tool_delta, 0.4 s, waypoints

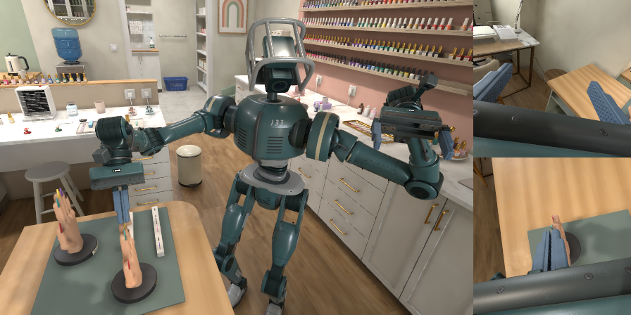R -244 406 473, 20 80 -56, -94 0 -34, 1. L 351 208 472, -36 23 -91, -93 2 37, 110. Base. Camera 652, 2 46 89, 100 -3 0

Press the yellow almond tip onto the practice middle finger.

R499501501500497501499 L500500502500500500500 B500500500
